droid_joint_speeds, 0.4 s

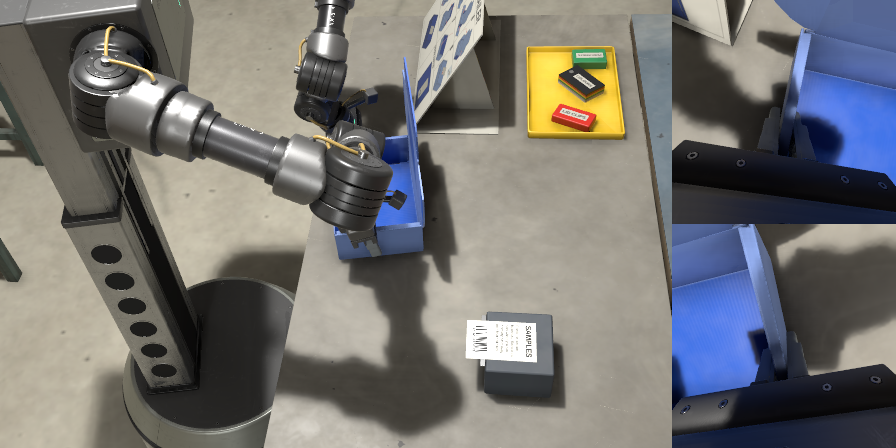R joints 75 26 -118 111 -59 -37 -9, 431 -192 25, 21 0 -98, -1 -100 0, 8. L joints 76 -5 -126 101 -73 -47 20, 451 53 34, 49 5 -87, -2 -100 -7, 12. Torso joints 834. Base. Camera 422 -1224 1259, -4 67 -75, 99 -6 -11

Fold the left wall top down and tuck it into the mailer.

[0.00, 0.00, 0.00, -0.01, 0.00, 0.01, -0.01, 1.00, -0.06, 0.06, -0.03, -0.06, 0.20, -0.07, -0.17, 0.81, -0.001, 0.000, 0.000, 0.000]
